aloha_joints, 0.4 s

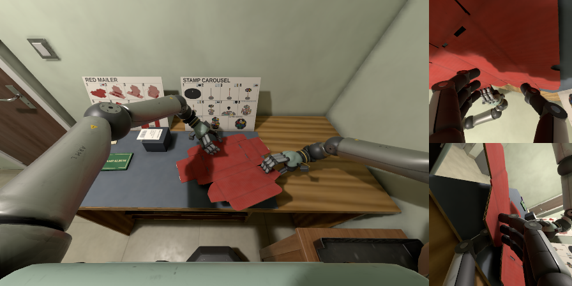R joints 80 62 -115 84 -29 71 58, 465 -230 66, -23 93 -27, 42 35 84, 0, tips 0 -11 145, 23 5 146, 0 5 146, -23 6 147. L joints 88 10 -120 47 -38 67 -43, 611 -16 61, -37 -69 -62, 93 -33 -19, 72, tips 0 46 145, 23 -44 147, 0 -44 147, -23 -44 147. Torso joints 736. Base. Head 0 48. Camera 135 -2 610, 67 0 -75, 0 -100 0
[1.534, 0.181, -2.090, 0.817, -0.670, 1.176, -0.743, 0.57, 0.000, 0.046, 0.145, 0.023, -0.044, 0.147, 0.000, -0.044, 0.147, -0.023, -0.044, 0.147, 1.402, 1.076, -2.001, 1.465, -0.508, 1.231, 1.016, 0.00, 0.000, -0.011, 0.145, 0.023, 0.005, 0.146, 0.000, 0.005, 0.146, -0.023, 0.006, 0.147, 0.736, 0.000, 0.000, 0.000, 0.000, 0.838]

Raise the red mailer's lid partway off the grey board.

[1.536, 0.183, -2.088, 0.822, -0.672, 1.173, -0.743, 0.58, 0.000, 0.046, 0.145, 0.023, -0.045, 0.147, 0.000, -0.044, 0.147, -0.023, -0.044, 0.147, 1.346, 1.145, -1.933, 1.570, -0.475, 1.142, 1.064, 0.00, 0.000, 0.001, 0.140, 0.023, 0.001, 0.144, 0.000, -0.001, 0.144, -0.023, -0.001, 0.144, 0.736, 0.000, 0.000, 0.000, -0.001, 0.838]
